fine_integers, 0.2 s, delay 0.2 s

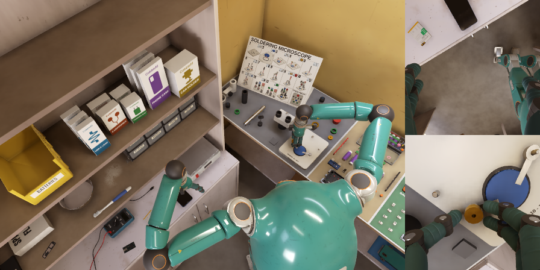R 453 -172 46, 0 1 -100, -98 20 1, 27, tips 0 -23 145, 12 22 146, -12 22 146. L 223 421 205, 0 0 -100, 0 -100 0, 126, tips 0 75 145, 12 -74 147, -12 -74 147. Base. Camera -253 332 1350, 55 -3 -84, -19 -98 -9
45279,-17211,4578,-19804,24340,161,2701,0,-2255,14512,1151,2161,14644,-1152,2151,14644,22329,42076,20495,31391,8,-35,12610,0,7512,14545,1151,-7404,14655,-1152,-7405,14655,0,0,0

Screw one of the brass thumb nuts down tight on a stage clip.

45225,-17141,4652,-28640,12653,142,2797,0,-2322,14517,1152,2164,14648,-1152,2119,14610,22332,42086,20486,31391,7,-40,12610,0,7514,14544,1151,-7404,14655,-1152,-7405,14655,-2,6,0
